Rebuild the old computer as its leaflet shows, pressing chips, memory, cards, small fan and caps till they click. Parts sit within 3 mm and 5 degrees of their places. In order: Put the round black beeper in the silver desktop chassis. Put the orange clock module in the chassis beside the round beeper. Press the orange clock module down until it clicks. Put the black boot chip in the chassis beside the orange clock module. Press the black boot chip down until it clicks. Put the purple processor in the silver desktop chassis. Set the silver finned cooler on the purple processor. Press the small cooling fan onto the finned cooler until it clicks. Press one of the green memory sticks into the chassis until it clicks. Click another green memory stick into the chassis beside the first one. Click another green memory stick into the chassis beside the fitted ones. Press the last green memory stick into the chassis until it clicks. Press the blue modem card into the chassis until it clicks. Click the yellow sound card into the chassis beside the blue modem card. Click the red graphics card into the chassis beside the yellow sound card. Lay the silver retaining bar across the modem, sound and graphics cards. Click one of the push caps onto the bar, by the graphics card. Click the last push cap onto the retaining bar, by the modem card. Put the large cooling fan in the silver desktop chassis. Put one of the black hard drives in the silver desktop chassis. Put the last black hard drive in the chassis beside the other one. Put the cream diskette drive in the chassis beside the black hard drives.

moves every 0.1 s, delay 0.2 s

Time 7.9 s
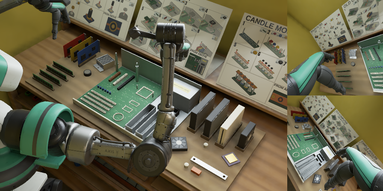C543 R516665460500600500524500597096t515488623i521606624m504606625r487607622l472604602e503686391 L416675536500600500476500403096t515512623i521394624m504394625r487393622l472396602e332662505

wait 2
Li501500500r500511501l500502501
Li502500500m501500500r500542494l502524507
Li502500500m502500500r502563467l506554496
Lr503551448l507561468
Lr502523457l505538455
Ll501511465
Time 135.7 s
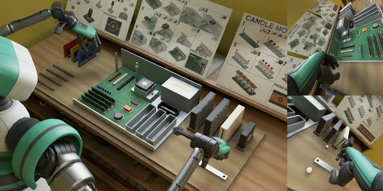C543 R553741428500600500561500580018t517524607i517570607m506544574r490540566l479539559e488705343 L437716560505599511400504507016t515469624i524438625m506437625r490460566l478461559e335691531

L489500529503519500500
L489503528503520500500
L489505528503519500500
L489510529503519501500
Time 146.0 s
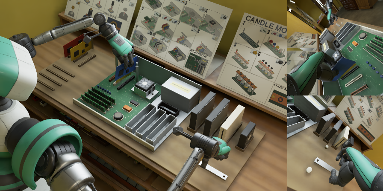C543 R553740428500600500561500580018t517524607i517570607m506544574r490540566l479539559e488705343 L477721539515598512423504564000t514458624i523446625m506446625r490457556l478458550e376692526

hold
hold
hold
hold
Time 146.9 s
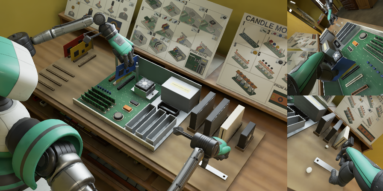C543 R554741428500600500561500580018t517524607i517570607m506544574r490540566l479539559e488705343 L477722540516598513423504564000t514458624i523446625m506446625r490457556l478458550e376691527

L496506500506499492500
L497505500506499491500
L497504500505500492500
L498503500504501495500
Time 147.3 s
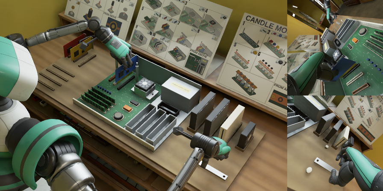C543 R553741428500600500561500580018t517524607i517570607m506544574r490540566l479539559e488705343 L476723540526594521423507564000t514458624i523446625m506446625r490457556l478458550e369694529

L499503499502500497500
L501505499
L501505498500500500500
L502505498
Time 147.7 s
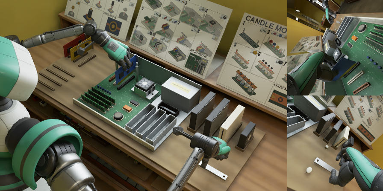C543 R553740428500600500561500580018t517524607i517570607m506544574r490540566l479539559e488705343 L476725540532591526424509565000t514458624i523446625m506446625r490457556l478458550e364697530

L501504498
L499504497t501486494m500509495
L497503497
L497503499499500501500
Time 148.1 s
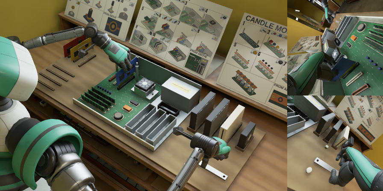C543 R553741428500600500561500580018t517524607i517570607m506544574r490540566l479539559e488705343 L477727539532591526424509565000t514458624i523446625m506446625r490457556l478458550e364698530

L499504501
L501505501498500501500
L502506501498500501500
L501505501498500502500
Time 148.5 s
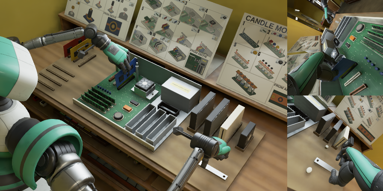C543 R553740428500600500561500580018t517524607i517570607m506544574r490540566l479539559e488705343 L476729539531592525424508564000t514458623i523446625m507446625r490457556l478458550e363699530

L501505501498500502500
L500506501
L500507501498500501500
L500508501499500502500
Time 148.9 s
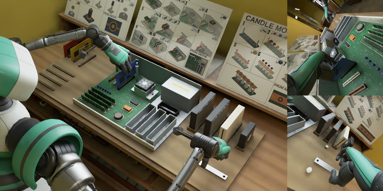C543 R553741428500600500561500580018t517524607i517570607m506544574r490540566l479539559e488705343 L477730540529593522424509564000t513458623i523446625m507447625r490457556l478458550e365699530

L500508501499500502500
hold
hold
R500500501 L499508501
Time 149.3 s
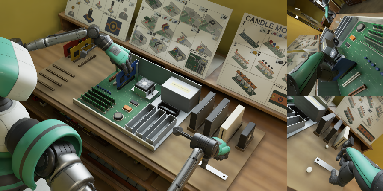C543 R553740428500600500561500579018t517524607i517570607m506544574r490540566l479539559e488705343 L477731540529594521424509564000t513458623i523447625m507447624r490457556l478458550e366700529

L499510501t503486495i499507498m499508497
L498512500
L498513500
L499513501
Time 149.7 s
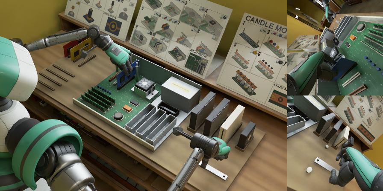C543 R553741428500600500561500580018t517524607i517570607m506544574r490540566l479539559e488705343 L477731540529593521424510564000t513458623i523446625m507446625r490457556l478458550e366700529

L499512501t505486495m498509496
hold
hold
L499503501t505488495i499506497m500507496
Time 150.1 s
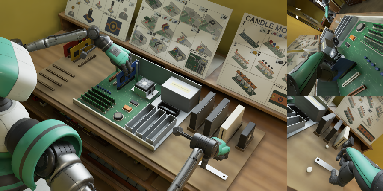C543 R553740428500600500561500580018t517524607i517570607m506544574r490540566l479539559e488705343 L477732540529593521424510564000t512457623i523446625m506446625r490457556l478458550e366700529

L499496501t502495499i500503499m500503499
L500495501t500501500i500499500m501500500e501493500
L499495500m500499500
Lt499501500i499499500m500498500
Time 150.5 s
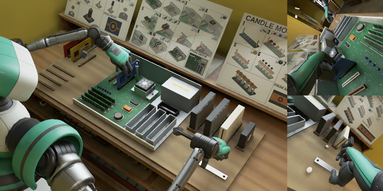C543 R554741428500600500561500579018t517524607i517570607m506544574r490540566l479539559e488705343 L477731540528594520424509564000t513458623i524445626m506446625r490457556l478458550e367700529

L499497500t499502500i500498500
L500490500t500503500i500497500m500497500
L500479501
L498466502i500498500r500501501l500501501
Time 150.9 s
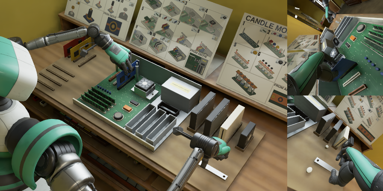C543 R553740428500600500561500580018t517524607i517570607m506544574r490540566l479539559e488705343 L477730540528594520424509564002t512460624i523443626m506443626r490457556l478458550e367698529

L494458505t502502501r500500503l501503503
L482460515501500501500t502503501r500501504l500501504
L470467527t502503501r500502507l501502504e483484505
L461478535501499501500l500501505e476488506
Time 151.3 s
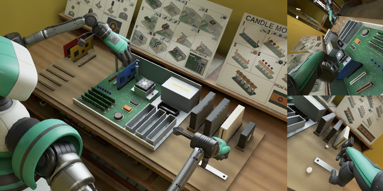C543 R553741428500600500561500580018t517524607i517570607m506544574r490540566l479539559e488705343 L475716541528594521424509564007t513463624i523441626m506441626r490458558l478460552e367693530

L458485538501499501500t501503500i500499500m500498500r500501504
L457491539501499502500t501504500i500497500m500497500r500500502l500499503
L457495539501499502500r500500502l501500502
L457499538502499502500
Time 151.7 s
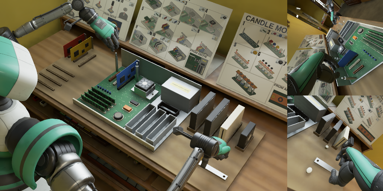C543 R553740428500600500561500580018t517524607i517570607m506544574r490540566l479539559e488705343 L460707555527594523423507563011t515466624i523440626m506440626r490460564l478461558e359689531

L456502539e479497502
L456504539501499502500
L457506539501499502500
L458511538502499502500
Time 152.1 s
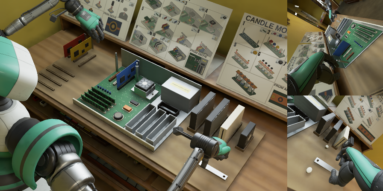C543 R553741428500600500561500580018t517524607i517570607m506544574r490540566l479539559e488705343 L444707569525594524422504563016t515469625i523438626m506438626r490460566l479461559e350689532

L459516537
L463525533501499501500
L470533527501499501500
L482539516e492511499
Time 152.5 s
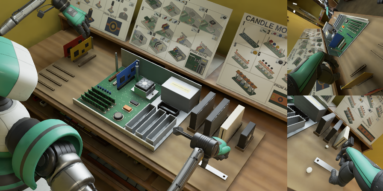C543 R553741428500600500561500580018t517524607i517570607m506544574r490540566l479539559e488705343 L425712586523594527421502562016t515469625i523438626m506438626r490460566l479461559e344690532

L493537506
L500528500
L500519499
L500510499
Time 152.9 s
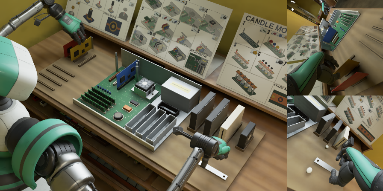C543 R553740428500600500561500580018t517524607i517570607m506544574r490540566l479539559e488705343 L418727592522594527421500561016t515469625i523438626m506438626r490460566l479461559e341694532

hold
L500501500
hold
hold
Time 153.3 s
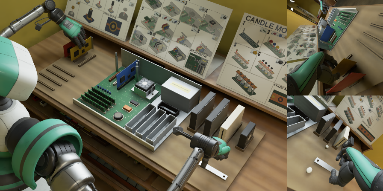C543 R553741428500600500561500580018t517524607i517570607m506544574r490540566l479539559e488705343 L418731592522594528421500561016t515469625i523438626m506438626r490460566l479461559e340696531

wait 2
Lt500494500i500506500m500506500
hold
Lt500494500i500507500m500506500
Lt500495500i500507500m500506500
Lt500495500i500506500m500506500
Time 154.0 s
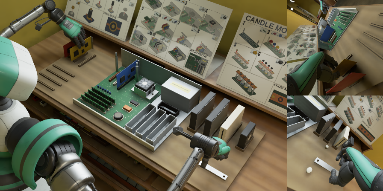C543 R553741428500600500561500580018t517524607i517570607m506544574r490540566l479539559e488705343 L418731592522594528421500561008t515465625i524442626m506442626r490460566l479461559e340696532

Lt500495500m500504499
L500499500t500496498i499504498m500502498
L501497500t501489495i498507497m500505496r500500498l500499498
L501491499t502483493i498509496m500508496r500500497l500500497
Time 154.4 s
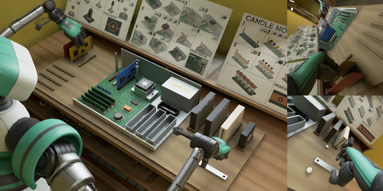C543 R553741428500600500561500580018t517524607i517570607m506544574r490540566l479539559e488705343 L418731591522594528421500561000t515461625i524448626m506447626r490460566l479461559e340696532

L500482499t502482493
L503472496r500500497l501500497
L509464491m499507496r500500497
L518461483501500499500l501499498
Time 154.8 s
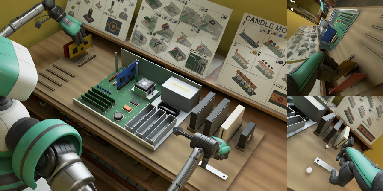C543 R553741428500600500561500580018t517524607i517570607m506544574r490540566l479539559e488705343 L419726591521594528421500561000t515460624i524449625m507448626r490460563l479461557e341695532

L525462476r500500497l500500498e504486501
L531466470501500499500e506487501
L534470467501500499500m498508496r500499497l500500498e507488500
L536473465502500499500
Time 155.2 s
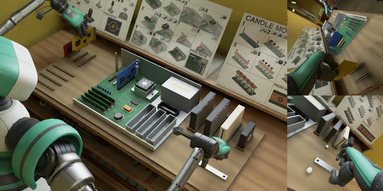C543 R553741428500600500561500579018t517524607i517570607m506544574r490540566l479539559e488705343 L427711584522593529421500561000t515460624i524449625m507448625r491460560l479460554e342690532

L537477464502500499500
L538480463r499499498l500499499
L538483463501500498500
L539487462502500498500
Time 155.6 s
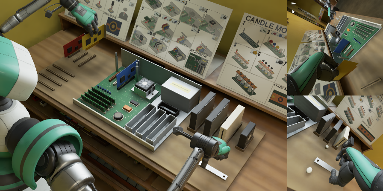C543 R553741428500600500561500580018t517524607i517570607m506544574r490540566l479539559e488705343 L441701570523592531421500561000t515460624i524449626m506448625r491459557l479460552e347686532

L540492461502501498500e520494498
L539499461501501498500r500498499l500499499e519496497
L538508463501500498500e519500497
L531523470e514508498
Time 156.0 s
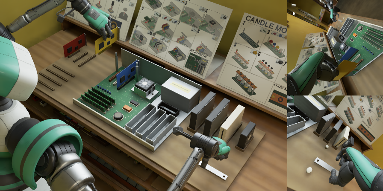C543 R553741428500600500561500579018t517524607i517570607m506544574r490540566l479539559e488705343 L458697555525591532421500561000t515460624i524449626m506448625r490458556l479459551e355684532

L520540480501500499500e504518500
L509547491e497520502
L502544497
L499533500
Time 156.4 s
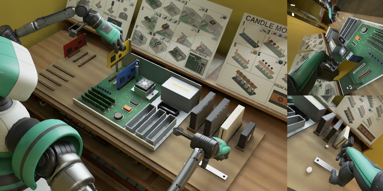C543 R553741428500600500561500579018t517524607i517570607m506544574r490540566l479539559e488705343 L469708544526590534421500561000t515460624i524449626m506448625r490457555l478458550e361686531

L499522500
L499513500
L500507499
hold
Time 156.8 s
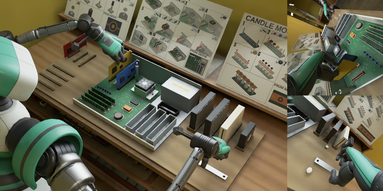C543 R553740428500600500561500580018t517524607i517570607m506544574r490540566l479539559e488705343 L469720544527590534421501561000t515460624i524449626m506448625r490457555l478458550e359693531

hold
L499500500
hold
hold
L500499500
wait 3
L499500500500500498500
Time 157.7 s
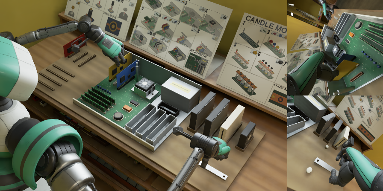C543 R553741428500600500561500580018t517524607i517570607m506544574r490540566l479539559e488705343 L469722544527590534421501561000t515460624i524449626m506448625r490457555l478458550e358694531

L499501500499501495500
L499502500498501493500
L499501500498501494500t503483494i497509497
L500501499499500496500
L501503499
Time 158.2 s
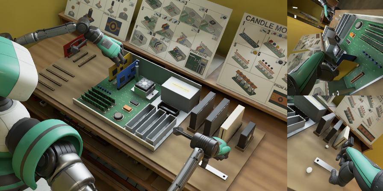C543 R553741428500600500561500580018t517524607i517570607m506544574r490540566l479539559e488705343 L469722544532589532422506562000t515460624i524449626m506448625r490457555l478458550e356696532

L502505498
L502506498
L500505498
L498503497
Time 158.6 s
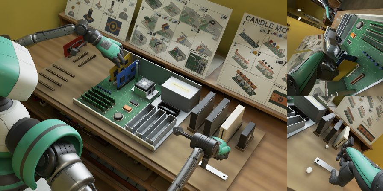C543 R553741428500600500561500580018t517524607i517570607m506544574r490540566l479539559e488705343 L470723544535588532422509562000t515460624i524449626m506448625r490457555l478458550e355698532

L496502497
L498503499499500501500
L500504501498500501500
L502505502497500502500
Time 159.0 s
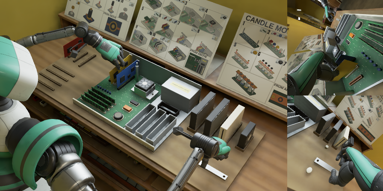C543 R553741428500600500561500580018t517524607i517570607m506544574r490540566l479539559e488705343 L470725543535588532422509562000t515460624i524449626m506448625r490457555l478458550e354698532

L502505502
L502505502498500502500
L501505502498500502500
L501506502498500502500
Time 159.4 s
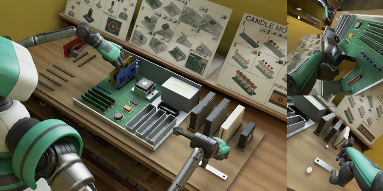C543 R553741428500600500561500579018t517524607i517570607m506544574r490540566l479539559e488705343 L470727543533590529422509561000t515460624i524449626m506448625r490457555l478458550e356699531

L501508501498500502500
L501509502498500502500
L500509502
hold
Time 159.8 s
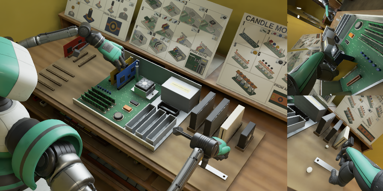C543 R553740428500600500561500580018t517524607i517570607m506544574r490540566l479539559e488705343 L470728544532591526421509561000t514460624i524449626m506448625r490457555l478458550e358699531

hold
hold
L499504501t503488495i498506497m500505497
L498500502t501496499i500502499m500502499
L498499502t500501500i500499500m500499500
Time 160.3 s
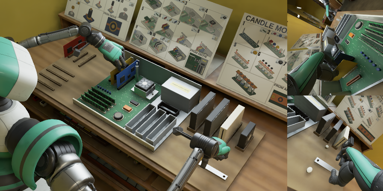C543 R553741428500600500561500580018t517524607i517570607m506544574r490540566l479539559e488705343 L470728544531591526421510561000t514460624i524449626m506448625r490457555l478458550e358699531

L499498501t500502500m500499500
Lt500502500i499499500m500499500
L499497500t500503500i499499500m500498500
L499489500t500505500i500491500m500495499r500501502l500501501e500492501
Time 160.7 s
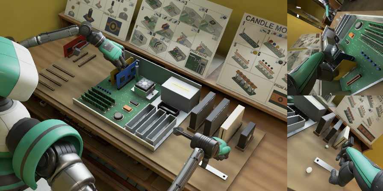C543 R553741428500600500561500579018t517524607i517570607m506544574r490540566l479539559e488705343 L470728545530592525421509561000t514461624i524446626m506446626r490457555l478458550e358699531

L498479501t500503500i500490500m500495499r500502504l501502505e500488501
L494469506t501502500i500495499m500497500r500504505l500501504e499485501
L487466512i500501499r500502506l501502504
L475470522500500501500r500501503l500501504
